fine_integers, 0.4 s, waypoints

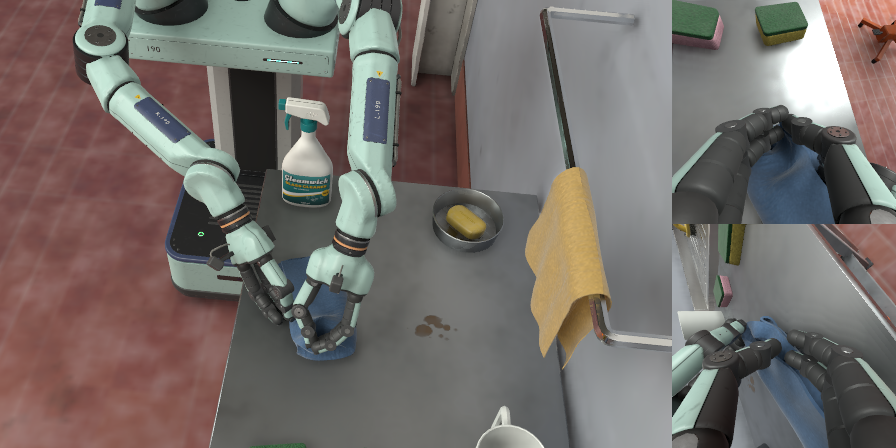R 845 223 917, 53 53 -66, -47 -46 -75, 5, tips 0 -15 176, 15 13 178, -15 12 177. L 914 292 946, 50 -21 -84, -13 -98 17, 0, tips 0 9 178, 15 -3 178, -15 -10 180. Camera 1562 323 2033, -64 -2 -77, -8 100 5
84509,22277,91738,-21427,8914,-4002,452,0,-1461,17644,1517,1300,17807,-1517,1181,17740,91416,29165,94583,28339,-1185,7834,0,0,860,17794,1517,-314,17781,-1517,-1008,17996

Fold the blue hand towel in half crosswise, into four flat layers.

84503,22289,91206,-21423,8910,-4021,618,0,-1543,17692,1517,1384,17832,-1517,1548,17880,91432,29162,94577,28338,-1179,7832,0,0,-284,17278,1517,218,17558,-1517,176,17530
